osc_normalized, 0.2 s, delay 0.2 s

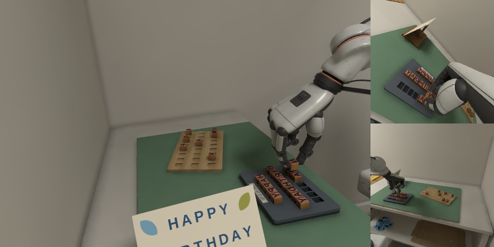R 474 -57 88, -11 -18 -98, 98 -16 -8, 6, tips 21 46 176, 23 83 178, 10 64 90, -15 60 80, -31 60 72. Base. Camera 890 456 431, -25 -91 -34, -95 30 -9

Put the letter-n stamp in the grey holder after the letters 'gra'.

[-0.004, 0.019, -0.013, 0.000, 0.000, 0.000, 1.00, 0.000, 0.000, 0.000, 0.000, 0.000, 0.000, 0.000, 0.000, 0.000, 0.000, 0.000, 0.000, 0.000, 0.000, 0.000, 0.000, 0.000, 0.000]
